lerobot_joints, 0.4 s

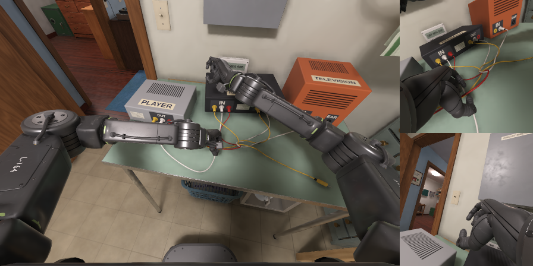R joints 64 34 -64 93 10 -25 86, 671 -24 227, 50 65 -56, 75 0 67, 13, tips 14 21 90, 14 58 91, 5 37 62, -8 34 55, -18 33 50. L joints 78 26 -98 113 39 -54 92, 455 -71 49, -12 -36 -93, -95 31 0, 13, tips 14 -22 91, 14 -57 91, 5 -37 62, -8 -34 55, -18 -33 49. Torso joints 741. Base. Head 0 50. Camera 129 0 528, 64 0 -77, 0 -100 0
{"right_j1.pos": 63.5, "right_j2.pos": 34.0, "right_j3.pos": -64.3, "right_j4.pos": 93.5, "right_j5.pos": 10.1, "right_j6.pos": -24.8, "right_j7.pos": 86.3, "right_grip.pos": 16, "right_thumb_x.pos": 14.3, "right_thumb_y.pos": 21.5, "right_thumb_z.pos": 90.5, "right_index_x.pos": 14.4, "right_index_y.pos": 57.6, "right_index_z.pos": 91.3, "right_middle_x.pos": 4.8, "right_middle_y.pos": 36.9, "right_middle_z.pos": 62.2, "right_ring_x.pos": -8.0, "right_ring_y.pos": 33.6, "right_ring_z.pos": 55.1, "right_little_x.pos": -17.8, "right_little_y.pos": 32.9, "right_little_z.pos": 49.9, "left_j1.pos": 77.6, "left_j2.pos": 26.1, "left_j3.pos": -98.1, "left_j4.pos": 112.8, "left_j5.pos": 39.2, "left_j6.pos": -54.3, "left_j7.pos": 91.7, "left_grip.pos": 16, "left_thumb_x.pos": 14.5, "left_thumb_y.pos": -21.7, "left_thumb_z.pos": 90.5, "left_index_x.pos": 14.3, "left_index_y.pos": -57.4, "left_index_z.pos": 91.3, "left_middle_x.pos": 5.4, "left_middle_y.pos": -36.8, "left_middle_z.pos": 62.1, "left_ring_x.pos": -8.3, "left_ring_y.pos": -34.3, "left_ring_z.pos": 55.1, "left_little_x.pos": -18.4, "left_little_y.pos": -33.3, "left_little_z.pos": 49.4, "t1.pos": 740.6, "forward.pos": 0.0, "left.pos": 0.0, "turn_left.pos": 0.0, "pan.pos": -0.1, "tilt.pos": 50.0}

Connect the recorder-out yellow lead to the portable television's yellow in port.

{"right_j1.pos": 63.3, "right_j2.pos": 34.5, "right_j3.pos": -64.2, "right_j4.pos": 93.8, "right_j5.pos": 10.2, "right_j6.pos": -24.6, "right_j7.pos": 86.4, "right_grip.pos": 16, "right_thumb_x.pos": 14.2, "right_thumb_y.pos": 21.7, "right_thumb_z.pos": 90.5, "right_index_x.pos": 14.4, "right_index_y.pos": 57.5, "right_index_z.pos": 91.3, "right_middle_x.pos": 4.7, "right_middle_y.pos": 37.0, "right_middle_z.pos": 62.4, "right_ring_x.pos": -8.1, "right_ring_y.pos": 33.5, "right_ring_z.pos": 54.5, "right_little_x.pos": -17.5, "right_little_y.pos": 33.0, "right_little_z.pos": 49.2, "left_j1.pos": 77.6, "left_j2.pos": 25.7, "left_j3.pos": -98.1, "left_j4.pos": 112.6, "left_j5.pos": 39.1, "left_j6.pos": -54.7, "left_j7.pos": 91.8, "left_grip.pos": 16, "left_thumb_x.pos": 14.5, "left_thumb_y.pos": -21.6, "left_thumb_z.pos": 90.6, "left_index_x.pos": 14.2, "left_index_y.pos": -58.0, "left_index_z.pos": 91.1, "left_middle_x.pos": 5.4, "left_middle_y.pos": -36.8, "left_middle_z.pos": 62.2, "left_ring_x.pos": -8.3, "left_ring_y.pos": -34.4, "left_ring_z.pos": 55.2, "left_little_x.pos": -18.0, "left_little_y.pos": -33.3, "left_little_z.pos": 48.8, "t1.pos": 740.6, "forward.pos": -1.3, "left.pos": -8.1, "turn_left.pos": -0.4, "pan.pos": 0.0, "tilt.pos": 50.0}
